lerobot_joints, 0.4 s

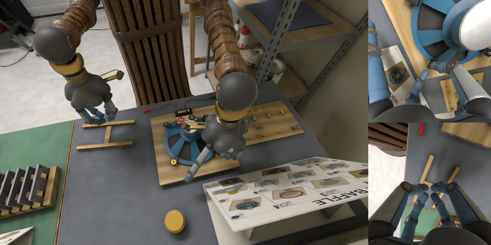R joints 9 -19 4 121 1 -101 28, 382 -313 103, 0 0 -100, 76 -64 0, 17, tips 0 -18 179, 18 0 179, 0 18 178, -18 0 179. L joints -20 22 -1 69 0 -91 41, 659 15 63, 0 0 -100, -94 -34 0, 12, tips 0 16 179, 145 0 158, 0 -15 179, -146 0 158. Torso joints 623. Base. Camera 860 -174 621, -53 18 -83, 39 92 -4
{"right_j1.pos": 8.6, "right_j2.pos": -19.0, "right_j3.pos": 3.6, "right_j4.pos": 120.6, "right_j5.pos": 1.2, "right_j6.pos": -101.3, "right_j7.pos": 28.4, "right_grip.pos": 8, "right_thumb_x.pos": 0.0, "right_thumb_y.pos": -18.1, "right_thumb_z.pos": 178.9, "right_index_x.pos": 18.3, "right_index_y.pos": 0.0, "right_index_z.pos": 178.6, "right_middle_x.pos": -0.2, "right_middle_y.pos": 18.0, "right_middle_z.pos": 178.4, "right_ring_x.pos": -17.6, "right_ring_y.pos": 0.1, "right_ring_z.pos": 178.5, "left_j1.pos": -20.4, "left_j2.pos": 21.8, "left_j3.pos": -1.4, "left_j4.pos": 69.3, "left_j5.pos": 0.4, "left_j6.pos": -90.9, "left_j7.pos": 41.3, "left_grip.pos": 6, "left_thumb_x.pos": 0.0, "left_thumb_y.pos": 16.4, "left_thumb_z.pos": 178.9, "left_index_x.pos": 145.2, "left_index_y.pos": -0.2, "left_index_z.pos": 158.2, "left_middle_x.pos": -0.3, "left_middle_y.pos": -15.3, "left_middle_z.pos": 178.6, "left_ring_x.pos": -146.0, "left_ring_y.pos": 0.0, "left_ring_z.pos": 157.6, "t1.pos": 622.8, "forward.pos": 0.0, "left.pos": 0.0, "turn_left.pos": 0.0}

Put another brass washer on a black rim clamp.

{"right_j1.pos": 8.6, "right_j2.pos": -19.1, "right_j3.pos": 3.6, "right_j4.pos": 120.6, "right_j5.pos": 1.2, "right_j6.pos": -101.3, "right_j7.pos": 28.4, "right_grip.pos": 8, "right_thumb_x.pos": 0.0, "right_thumb_y.pos": -17.9, "right_thumb_z.pos": 178.9, "right_index_x.pos": 18.4, "right_index_y.pos": 0.1, "right_index_z.pos": 178.5, "right_middle_x.pos": -0.3, "right_middle_y.pos": 18.4, "right_middle_z.pos": 178.6, "right_ring_x.pos": -18.0, "right_ring_y.pos": 0.2, "right_ring_z.pos": 178.7, "left_j1.pos": -19.8, "left_j2.pos": 20.5, "left_j3.pos": -1.3, "left_j4.pos": 73.8, "left_j5.pos": 0.3, "left_j6.pos": -94.2, "left_j7.pos": 40.6, "left_grip.pos": 6, "left_thumb_x.pos": 0.0, "left_thumb_y.pos": 16.0, "left_thumb_z.pos": 178.7, "left_index_x.pos": 145.8, "left_index_y.pos": -0.2, "left_index_z.pos": 157.7, "left_middle_x.pos": -0.3, "left_middle_y.pos": -15.7, "left_middle_z.pos": 178.7, "left_ring_x.pos": -146.2, "left_ring_y.pos": 0.0, "left_ring_z.pos": 157.4, "t1.pos": 622.8, "forward.pos": 0.0, "left.pos": 0.1, "turn_left.pos": 0.0}
